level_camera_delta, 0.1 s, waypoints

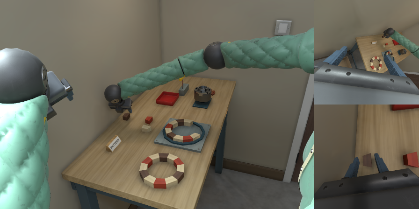R -208 666 1186, 11 79 60, 98 0 -18, 46. L -269 268 496, -24 66 71, 77 -31 55, 110. Base. Camera 1539, -2 47 88, 100 5 0

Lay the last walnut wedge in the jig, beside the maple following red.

R501519500500501500500 L499501500500500500500 B500500500
